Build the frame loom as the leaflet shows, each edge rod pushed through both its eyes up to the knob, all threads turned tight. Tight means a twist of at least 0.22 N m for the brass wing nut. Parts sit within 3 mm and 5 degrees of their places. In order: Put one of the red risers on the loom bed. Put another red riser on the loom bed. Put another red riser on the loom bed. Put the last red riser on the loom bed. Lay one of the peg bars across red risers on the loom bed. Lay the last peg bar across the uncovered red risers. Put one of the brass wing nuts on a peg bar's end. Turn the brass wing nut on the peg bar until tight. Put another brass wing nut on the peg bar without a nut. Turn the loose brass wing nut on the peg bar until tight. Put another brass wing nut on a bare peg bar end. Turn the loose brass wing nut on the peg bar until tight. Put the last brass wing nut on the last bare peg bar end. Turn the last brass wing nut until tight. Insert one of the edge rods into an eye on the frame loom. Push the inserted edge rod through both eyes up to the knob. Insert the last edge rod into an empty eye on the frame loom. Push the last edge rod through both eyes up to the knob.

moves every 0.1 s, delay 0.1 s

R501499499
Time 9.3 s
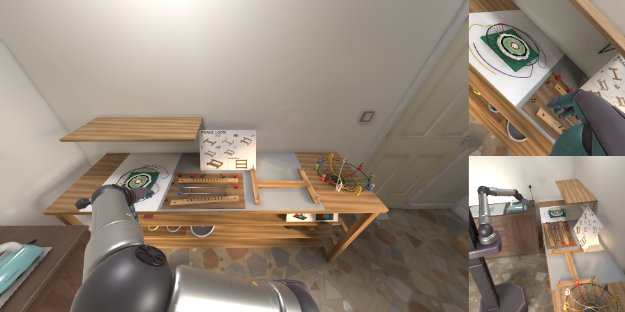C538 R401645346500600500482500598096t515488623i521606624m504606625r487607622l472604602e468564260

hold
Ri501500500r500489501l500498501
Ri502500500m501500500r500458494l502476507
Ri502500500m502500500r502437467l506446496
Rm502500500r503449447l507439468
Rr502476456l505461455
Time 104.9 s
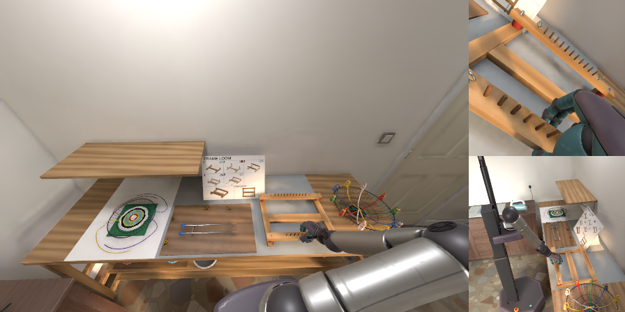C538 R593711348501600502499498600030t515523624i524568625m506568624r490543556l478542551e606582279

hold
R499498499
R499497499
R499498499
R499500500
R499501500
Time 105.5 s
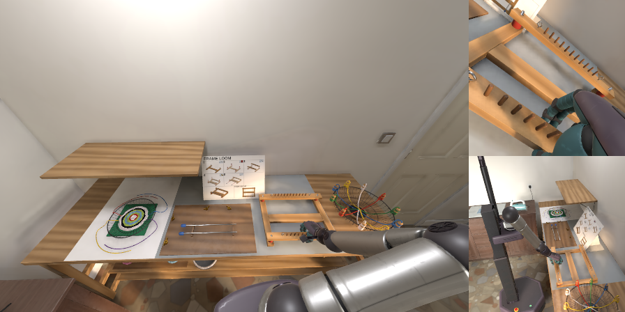C538 R593710348501600502499498600030t515523624i524568625m506568624r490543556l478542551e606582279

hold
R499500499
hold
hold
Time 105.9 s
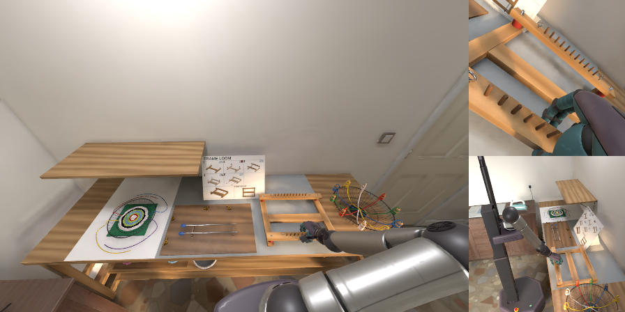C538 R593711348501600502499498600030t515523624i524568625m506568624r490543556l478542551e606582279

hold
R499500499501500500500
R499501499502500499500i498483495m499484494
R499502499e504506496
R499502500e503505498
Re502503499
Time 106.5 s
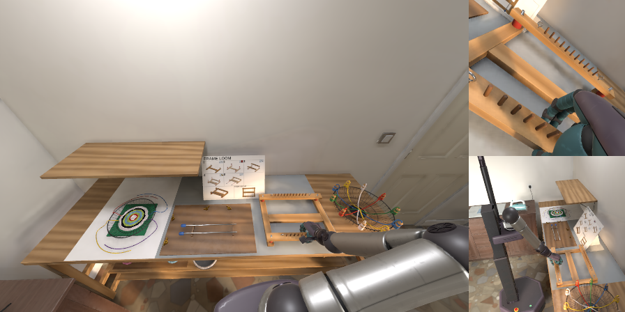C538 R592712348501600504499496600030t515523624i524568625m506568625r490543556l478542551e607584278

R500500500
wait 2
Rt503526493i498488497m500488496
Rt501509498i499496499m500496499
Rt500499500i500501500m500501500
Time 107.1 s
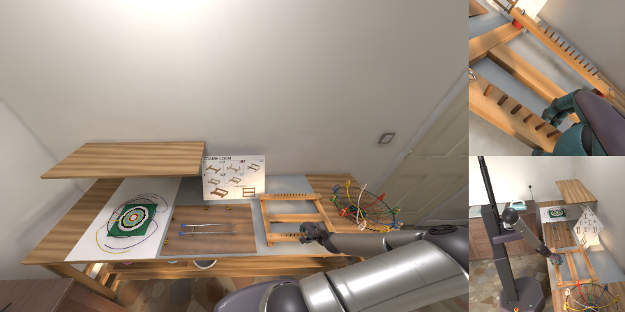C538 R593712348501600504499496600031t515522624i524568625m506568625r490543556l478542551e607584278

Rt500497500i500503500m500503500
Rt500495500i500505500m500505500
Rt500493500i500509500m500509500r500498503l500499504
Rt500495500i500506500m500506500r500499503l500499503
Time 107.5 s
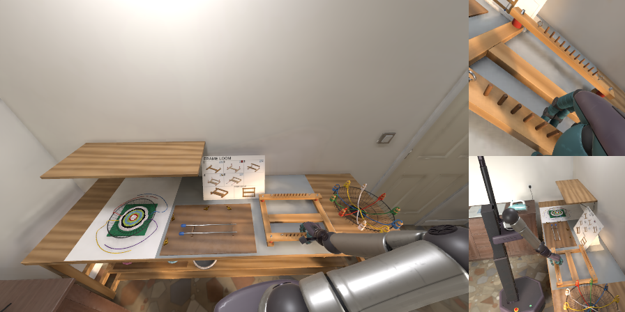C538 R593712348501600504499496600042t515517624i524574625m506574625r490543557l478541551e607584278

Rt500498500r500498507l501498506
R499498499t500501500r500500504l501499502
R499488499r500500504l500500502
R499474499r500500502l500500502
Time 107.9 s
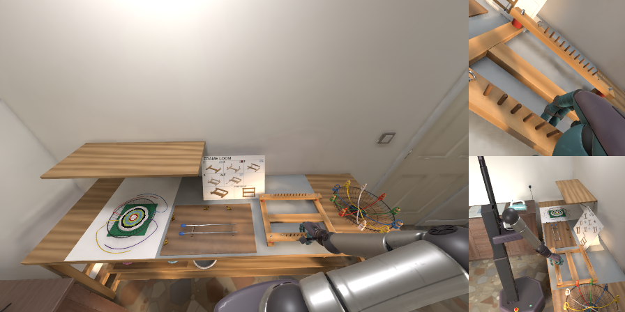C538 R593711348501600504499496600047t515516624i524577625m506577625r490541563l478540556e607584278

R497460499r500500502
R495451499r500500502
R487450499l501500502
R482453499r500499501
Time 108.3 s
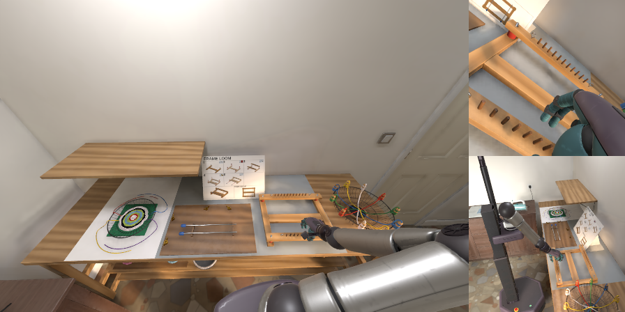C538 R591697348502600504499496600046t515516624i524577625m506577625r490541565l478539558e601572273

R479463499
R482473499
R488484499
hold
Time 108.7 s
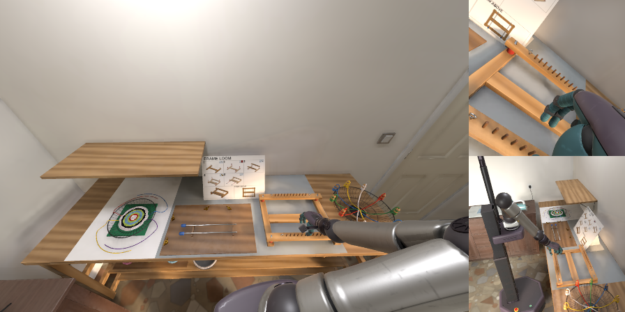C538 R586687348502600504499496600046t515516624i524577625m506577625r490540566l479540559e594563271

hold
hold
hold
Rt500499500i499502500m500499500
Rt500493501i498509501m499490497
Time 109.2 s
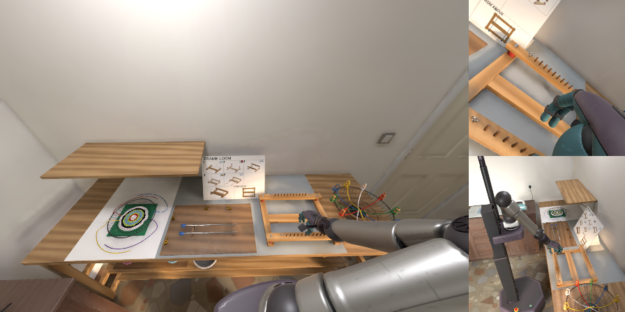C538 R585687348501600504499496600046t515516624i524577625m506577625r490540566l479540559e593562270

Rt500483501i495519501m499475480
Rt501478500i495521500m500469461
Rt500479498i494518497m501479457
Ri496510497m501491474
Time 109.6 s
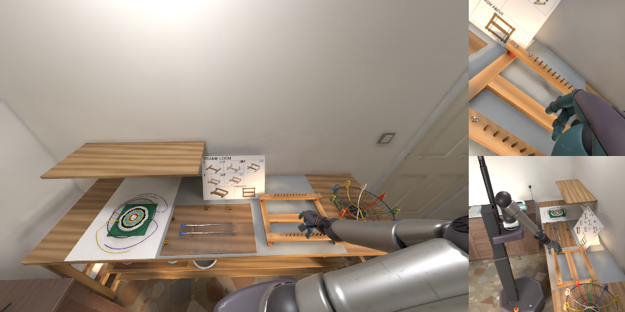C538 R585687348501600504499496600064t515494625i518601626m505545588r490540566l479540559e593562270

hold
Rm500500495
hold
R498500500500499500500t500503501i499494502
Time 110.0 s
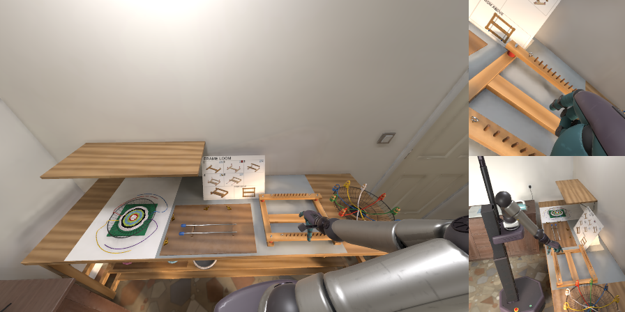C538 R585687348501600504499496600071t515488623i515605624m506544575r490540566l479540559e593562270

R486502500500497500500t500511501i499482502
R469505500500493500500i500484501
R447509499501489500500t500512500i500490499
R430512499501486500500t500511500i500492500
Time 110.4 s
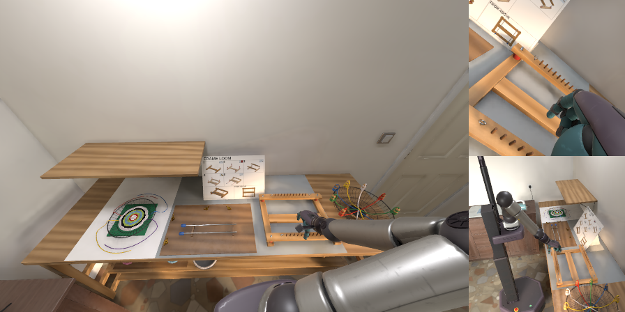C538 R578688348501600504493496600051t515500624i515588625m506544574r490540566l479540559e592562275

R421514500501484501500t500512500i500488500
R417514500500483501500t500513500i500487500
R417515499501483501500t500511500i500489500
R416514499501483501500t500510500i500488500e474511562
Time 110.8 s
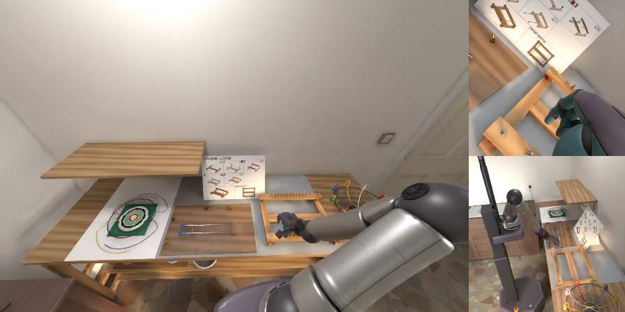C538 R552693349499600505475495597030t515515624i515575625m506544574r490540566l479540559e586563292

R416514498501483501500t500509500i500488500e470514562
R416513499500483501500t500509500i500494500e465516561
R416512499500483501500t500510500i500495500e459517559
R416511499501483501500t501504499i501493498
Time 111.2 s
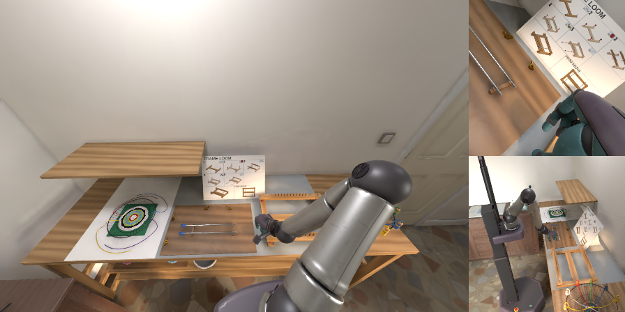C538 R524697349497600505457494590014t515526625i515565626m506544574r490540566l479540559e576567312

R416511498501483501500t500502500i500497500
R416510498501483501500t501505499i501494499
R416510498501483501500t501517495i502486495m500500497r500500498l500500498
R416510499501483501500t500501500i500500499m500499500r500500501l500499500e441518535
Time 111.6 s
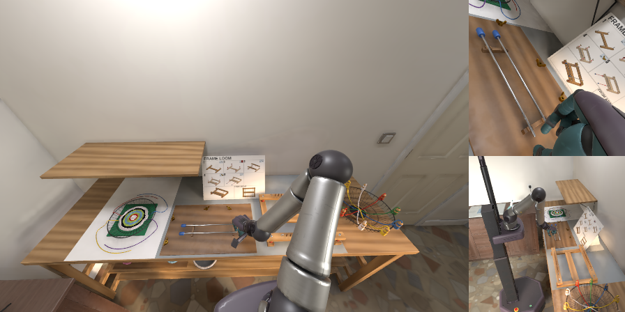C538 R497701348496600505441493580001t516533623i516556624m506544574r490540565l479540559e558572328

R416510499501483501500t500498501i499507501m500500501r500500501e441519529
R416510499501483501500i498510503
R416510498501483501500t500498501i499505502
R417510498501483501500
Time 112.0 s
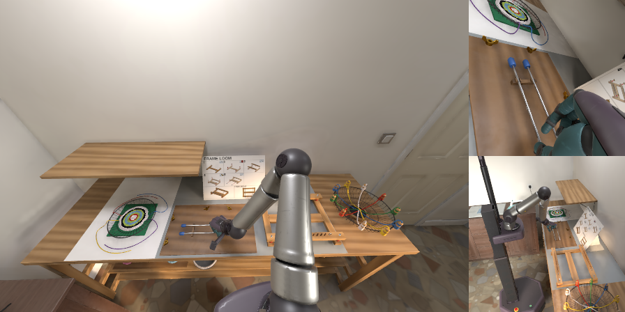C538 R470704349494600505426492567006t515532624i515562625m506544575r490540566l478539559e538578337

R417510498501483502500
R417510499501483502500
R417510499501483502500
R417510499501483501500
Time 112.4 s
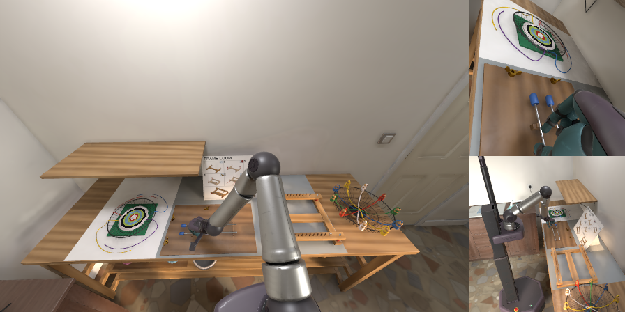C538 R442708349492600505415491552007t515531624i515562626m506544575r490540566l478539559e518584339

R419509499501483501500
R423508499501484501500
R435507499501486501500
R449505500501489501500
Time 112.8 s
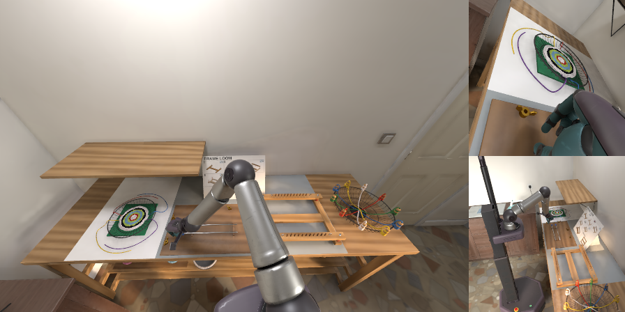C538 R417711348491599504407490535007t515531624i515562626m506544575r490540566l478539559e501591337

R469503500
R485501500500497501500
hold
R500499499
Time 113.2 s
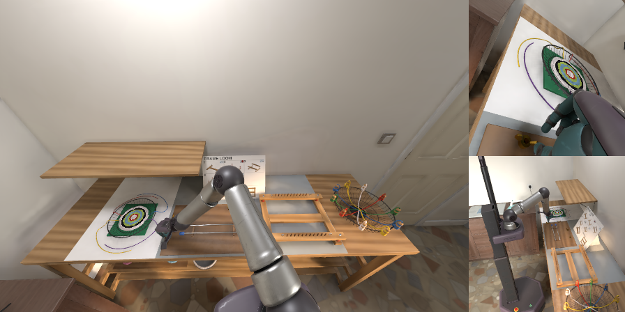C538 R409712349490599503405489530007t515531624i515562626m506544575r490540566l478539559e496595336

hold
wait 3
R503499500
hold
hold
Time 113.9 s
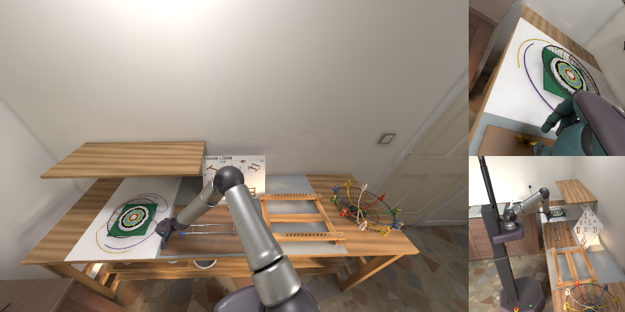C538 R409712349490599503405489530007t515531624i515562626m506544575r490540566l478539559e496595337

R502499499
hold
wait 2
R501506500500501501500
R501513501500502501500
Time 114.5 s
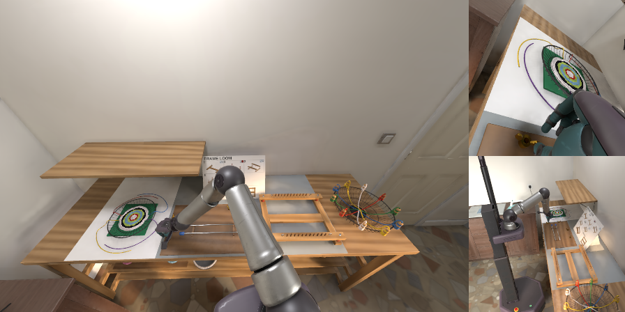C538 R409713349489599503405489530007t515531624i515562626m506544575r490540566l478539559e497595337

R502517501
R501515501
R501510500
hold
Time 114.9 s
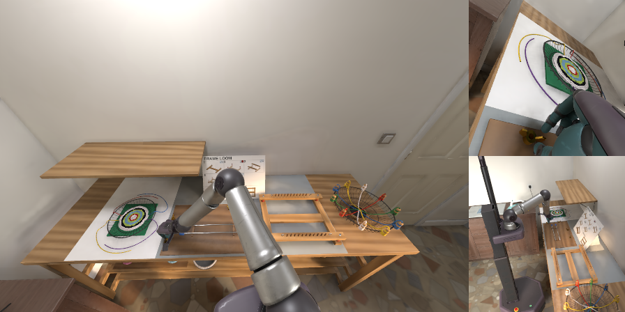C538 R409718349489599503406488532007t515531624i515562626m506544575r490540566l478539559e496600338

R501501499
Rt500505500i501494500
hold
Rt500505500i501494500
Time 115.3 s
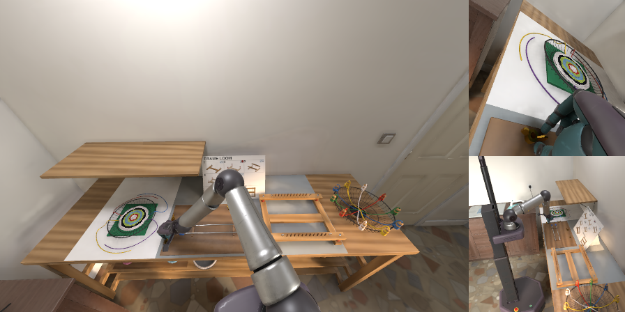C538 R409719349489599503406488531002t515535624i516558626m506544575r490540566l478539559e496601339

Rt500504500i501494500
Rt500504500i501494500
Rt499504500i500495499
Rt500501500i500497499
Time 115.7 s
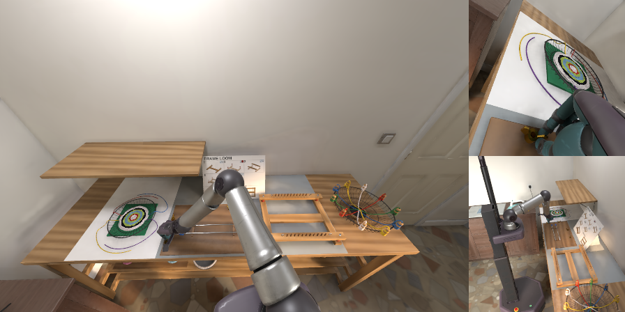C538 R409718349489599503406488531000t515538625i517553626m506544575r490540566l478539559e496601339

Rt501505498i501494498m500500498r500500499l501501499
Rt501509497i501494498m500500497r500500497l501501497
Rm500500497
Rt501509497m500500497r500500497
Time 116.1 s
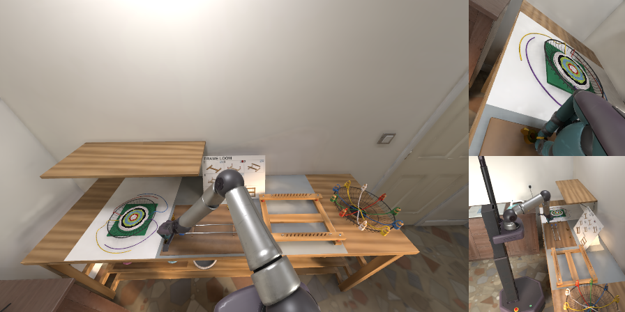C538 R409718349489599503406488531000t515537625i517550625m506544572r490540564l479540557e496601339

Rm500500497r500500497l500500498
hold
Rm500500497r500500497l500500498
Rm500500497r500500497l501501498
R502490500
R502473500i501496498m500500497r500501498l500501498
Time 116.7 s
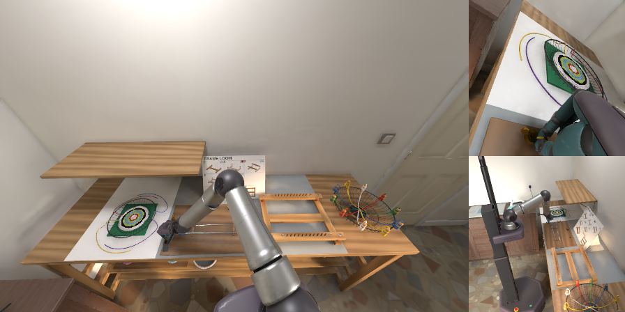C538 R409718349489599503406488531000t515537625i517550625m506544567r490540559l479540554e496600339

R513462505500501500500
R530462513500503500500
R549471522500506499500i500497499r500501499e543473505
R561481528500508499500e553482510
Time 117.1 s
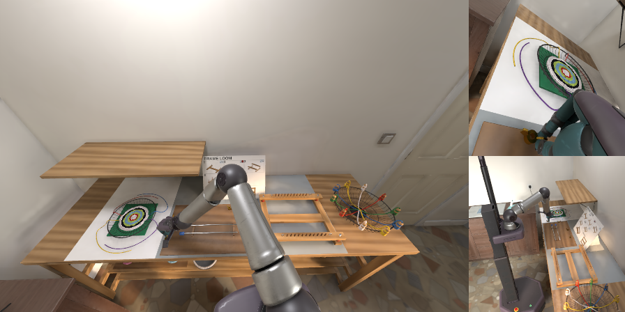C538 R414708352489599504406488533000t515537625i517550625m506544565r490541558l478541552e504590338

R566487529500508499500e557487510
R567491530500508500500e557490508
R567492529500508500500e558492505
R568492530500508500500e558494502
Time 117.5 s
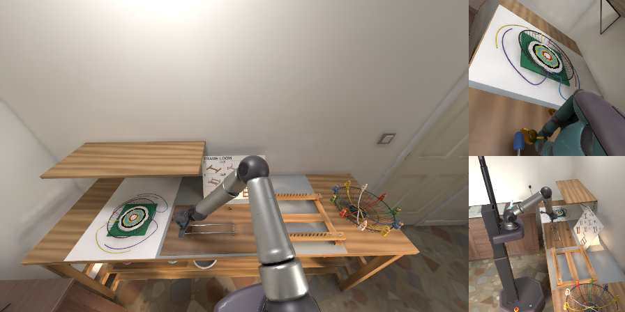C538 R435704361490599505410489541000t515537625i517550625m506544565r490542557l478541552e522586340

R568492530500508499500e559495499
R568492530500508499500e558496496
R568492530500509499500
R567492530500509499500
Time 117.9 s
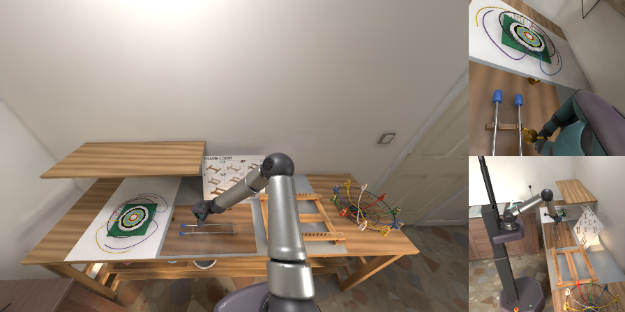C538 R456701371491599506414490550000t515537625i517551625m506544565r490542557l478541552e541584339

R567492530500508500500
R567492531501508500500
R568492531500508500500
R568492531500508499500
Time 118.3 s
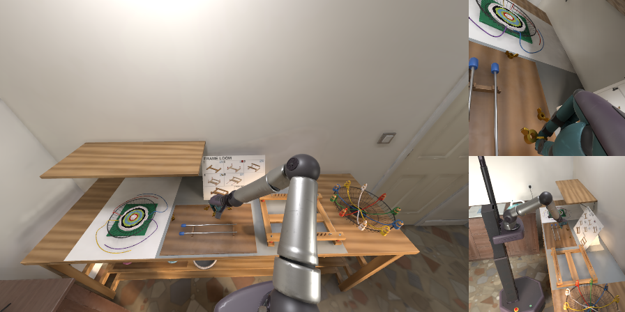C538 R478699381492599507419490558000t515537625i517551625m506544565r490542557l478541552e559584335

R568492530500508499500
R567492530500509499500
R567492530501509499500
R567492530500509499500
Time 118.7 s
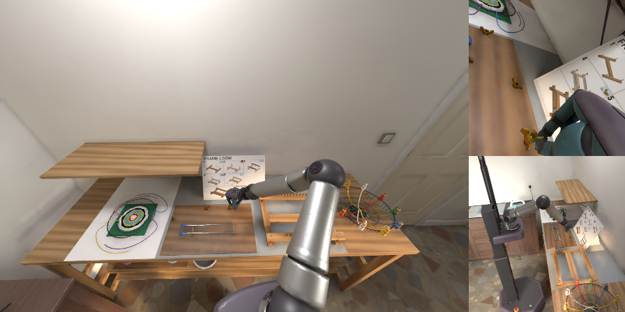C538 R500697392494600507425490565000t515537624i517551625m506544565r490542557l478541552e572584329

R567493530500508499500
R567493530500508500500
R566494530501508500500
R567495531501508500500
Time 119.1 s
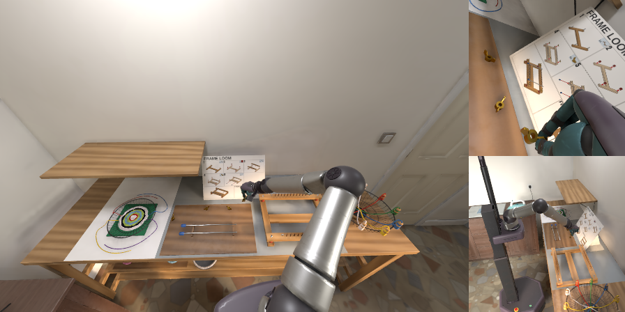C538 R522694402495600508431491572000t515537624i517551625m506544565r490542557l478541552e582587323

R566499530501509499500
R564503529500509499500
R552509523500508499500
R535516515500506499500
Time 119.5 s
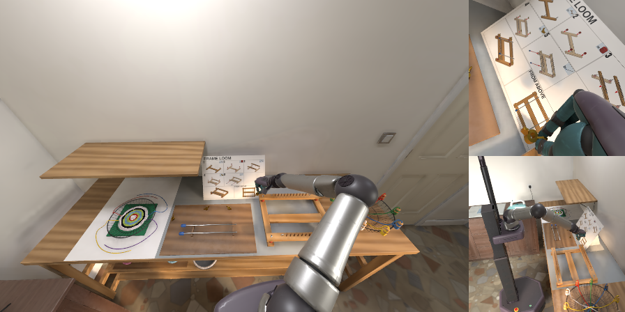C538 R543695412496600509438491578000t515537624i517551625m506544565r490542557l478541552e588593321

R517518507501504499500
R506513502
hold
hold
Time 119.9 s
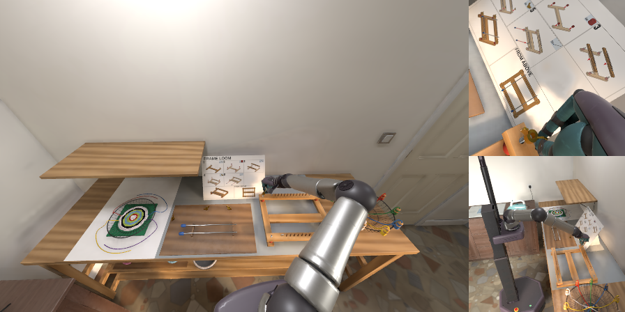C538 R550700415497600509442491581000t515537624i517551625m506544565r490542557l478541552e589597322

hold
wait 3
R497499498
hold
hold
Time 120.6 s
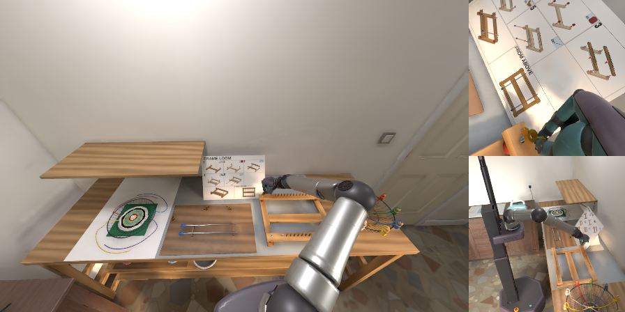C538 R549700415498599510442491581000t515537624i517551625m506544565r490542557l478541552e589597322

hold
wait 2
Re505506498
Re509511496
Re513516494
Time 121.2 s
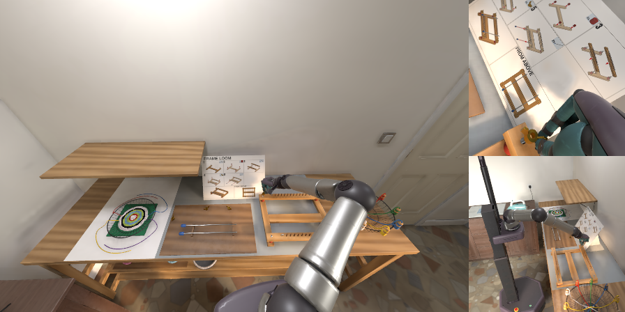C538 R549700415498599510442491581000t515537624i517551625m506544565r490542557l478541552e590598321

R500499499e514518493
Re515521492
Re515522491
Re516526490
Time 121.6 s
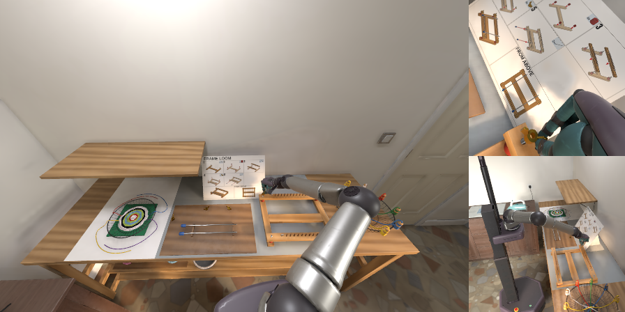C538 R549700415498600510442491581000t515537624i517551625m506544565r490542557l478541552e595604319

R500499499500500501500e515529491
Re516534489
Re515536488
R500499499500500500500e514540487
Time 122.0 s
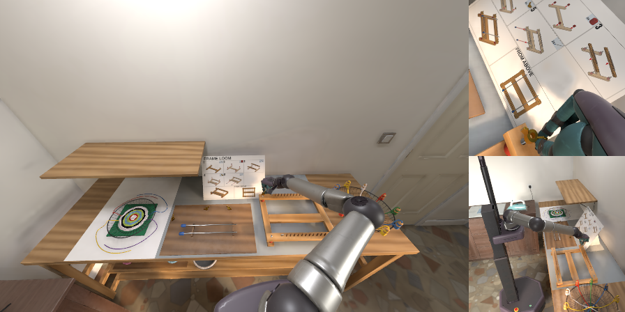C538 R549700415497600509442490581000t515537624i517551625m506544565r490542557l478541552e600614315

R500499499
hold
hold
hold
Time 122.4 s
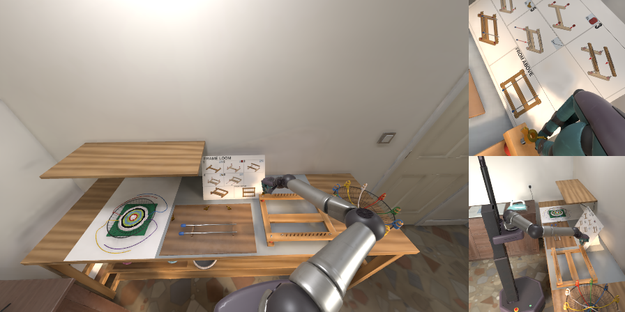C538 R549700415497600509442491581000t515537624i517551625m506544565r490542557l478541552e602621313

hold
R499501500
R499503500499499500500
R499504500
R499504500
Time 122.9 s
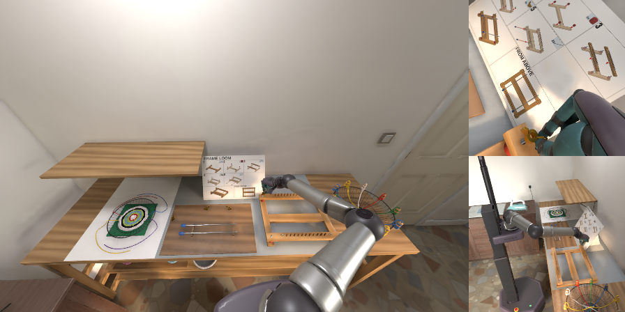C538 R549700415497600509442491581000t515537624i517551625m506544565r490542557l478541552e602622313

R499503499
R499502499
R500501499
R501501498
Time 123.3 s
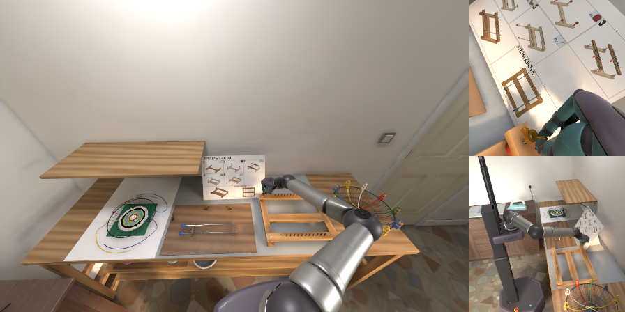C538 R549702415497600508441491580000t515537624i517551625m506544565r490542557l478541552e601622314

R500501498
R499500498
R498500499
R499500499
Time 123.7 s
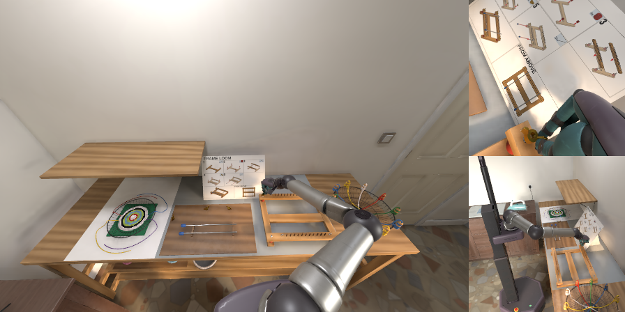C538 R549702415497600508441491580000t515537624i517551625m506544565r490542557l478541552e602623314

hold
R500500499
hold
hold
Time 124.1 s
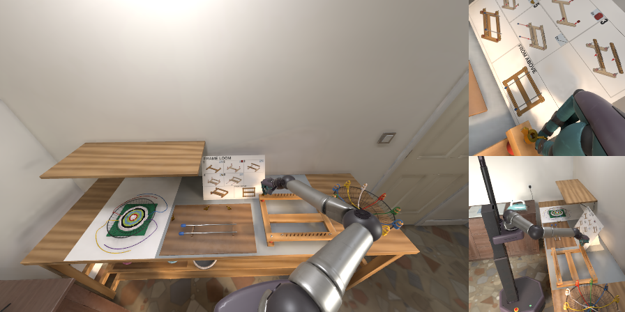C538 R549702415497600508441491580000t515537624i517551625m506544565r490542557l478541552e602623314

R499500499499500499500
R500501500498501498500
R500502500
R500503499499502499500
